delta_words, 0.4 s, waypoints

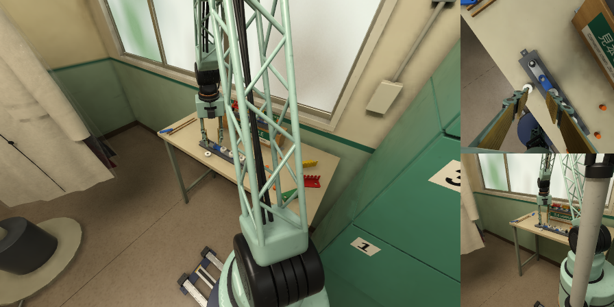R -89 567 712, 0 100 0, 99 0 17, 52. Base. Camera 665, 0 68 74, 100 0 0

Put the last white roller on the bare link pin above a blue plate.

R left 26 down 12 near 5 cw 21 B500500500
